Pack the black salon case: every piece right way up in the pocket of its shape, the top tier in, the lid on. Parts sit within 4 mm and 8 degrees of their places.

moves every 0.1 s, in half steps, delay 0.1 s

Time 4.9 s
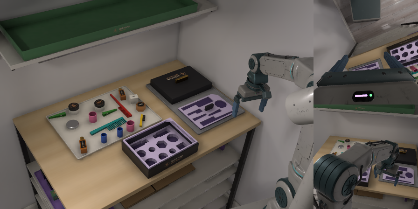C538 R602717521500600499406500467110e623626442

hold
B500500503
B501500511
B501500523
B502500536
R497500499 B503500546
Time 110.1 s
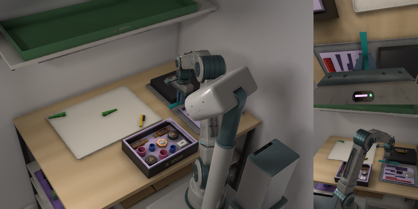C538 R545767596499600499441501581013e559665521

R565526529
R538528518
R516520507
hold
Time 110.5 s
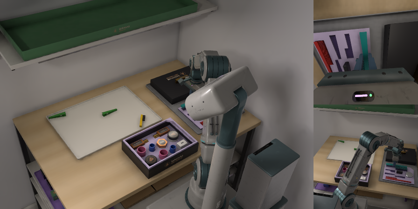C538 R559772603499600499441500581013e564669527

hold
hold
hold
hold
R498502501499498498500
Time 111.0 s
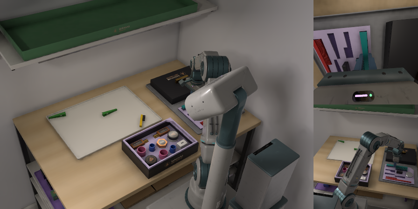C538 R560773603500600500441500581013e564669527

R498506501
R498510501500498500500
R500512500
hold
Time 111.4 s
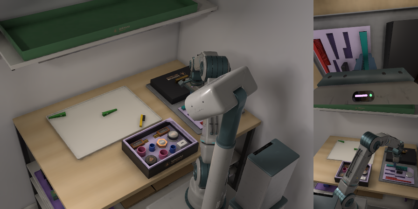C538 R559774603500600499440501580013e564670528

hold
hold
R500500500500500500510
hold
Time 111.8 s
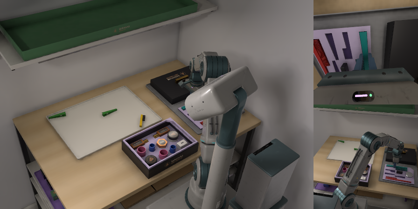C538 R559775603500600499440500580016e564670528

R500498500
R496476498
R486454496
R450446489e490482474
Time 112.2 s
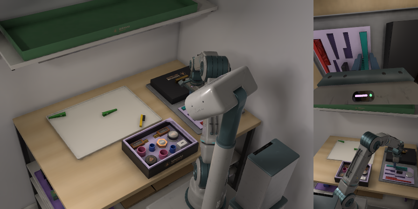C538 R559772603500600499440500580023e564670528

R407456482500498500500
R377470474
R368478472
R368486472
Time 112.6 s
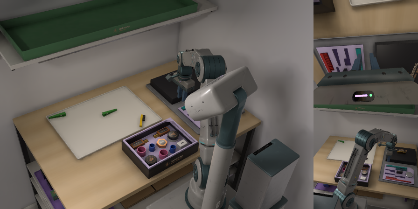C538 R541764599500600500440501580023e559666522

R367490473
R367490470500498500500
R368490472
R368490472
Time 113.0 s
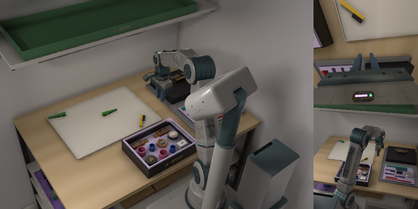C538 R514762593501600500439501579023e549667520

R368490472498500501503
R368488472498498501500
R369490474
R367492473501498502500e443530510
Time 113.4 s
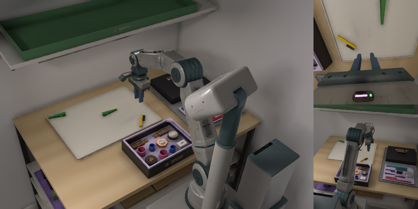C538 R488760588501600499439501579026e538670521

R368494472
R382502476
R396516476
R427526485
